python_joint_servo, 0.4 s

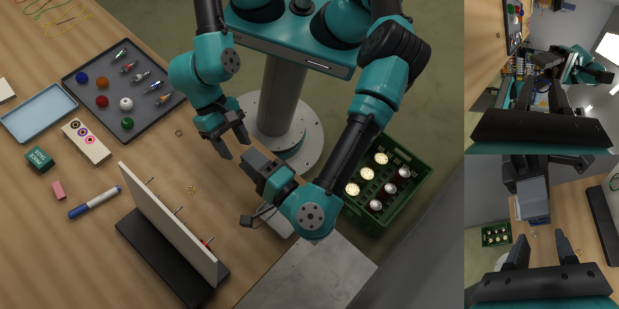R joints -21 40 90 29 29 -71, 679 28 163, 30 64 -71, 91 -42 0, 46. L joints -1 60 53 62 104 -23, 699 71 169, -42 -91 0, 0 0 100, 29. Camera 1118 165 972, -45 -15 -88, -38 92 4
right.servo_j([-0.358, 0.701, 1.568, 0.514, 0.499, -1.244])
right.gripper.move(0.046)
left.servo_j([-0.012, 1.050, 0.931, 1.091, 1.822, -0.396])
left.gripper.move(0.029)

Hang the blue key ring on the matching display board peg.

right.servo_j([-0.366, 0.712, 1.553, 0.506, 0.500, -1.228])
left.servo_j([-0.011, 1.050, 0.931, 1.092, 1.823, -0.396])
left.gripper.move(0.000)
